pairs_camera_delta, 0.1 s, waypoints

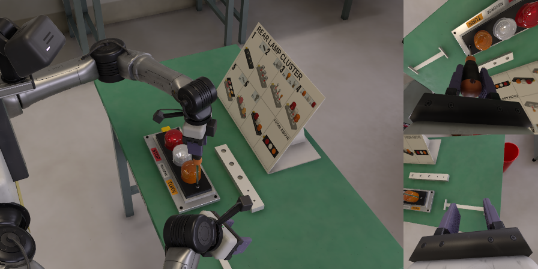R 72 222 1082, 56 19 80, 61 57 -56, 48. L -12 29 1318, -1 71 70, 28 -67 69, 31. Base. Camera 1979, 1 -71 -70

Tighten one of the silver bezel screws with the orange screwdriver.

R: position x=+0 y=+0 z=+0 rotation rx=+0.1 ry=-0.4 rz=-0.6 | L: position x=-2 y=+1 z=+1 rotation rx=+0.4 ry=-0.1 rz=+0.0 grip=-31 | base forward=+0 left=+0 turn_left=+0.0
